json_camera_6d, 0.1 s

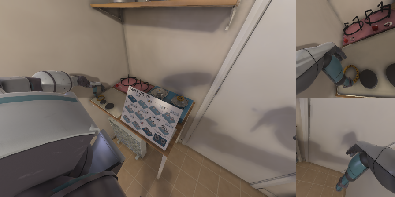R 653 220 417, 0 74 67, 71 -48 52, 119, tips 21 -14 152, 30 130 154, 6 130 154. L -481 -51 990, 0 73 69, -26 67 -70, 88, tips 21 -4 153, 30 -112 155, 6 -113 155. Base. Head 45 42. Camera 689, 0 -74 -67
{"right": {"position": [0.653, 0.220, 0.417], "rotation": [-0.707, -0.474, 0.525, 0.707, -0.475, 0.523], "gripper": 0.119, "thumb": [0.021, -0.014, 0.152], "index": [0.030, 0.130, 0.154], "middle": [0.006, 0.130, 0.154]}, "left": {"position": [-0.481, -0.051, 0.990], "rotation": [0.965, 0.176, -0.193, -0.261, 0.665, -0.699], "gripper": 0.088, "thumb": [0.021, -0.004, 0.153], "index": [0.030, -0.112, 0.155], "middle": [0.006, -0.113, 0.155]}, "base": [0.000, 0.000, 0.000], "head": [0.785, 0.734]}

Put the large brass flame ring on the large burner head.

{"right": {"position": [0.653, 0.221, 0.419], "rotation": [-0.707, -0.474, 0.526, 0.708, -0.473, 0.525], "gripper": 0.119, "thumb": [0.021, -0.014, 0.152], "index": [0.030, 0.130, 0.154], "middle": [0.006, 0.130, 0.155]}, "left": {"position": [-0.484, -0.043, 0.985], "rotation": [0.965, 0.177, -0.192, -0.261, 0.646, -0.717], "gripper": 0.088, "thumb": [0.021, -0.004, 0.153], "index": [0.030, -0.111, 0.155], "middle": [0.006, -0.113, 0.155]}, "base": [0.000, 0.000, 0.000], "head": [0.785, 0.734]}
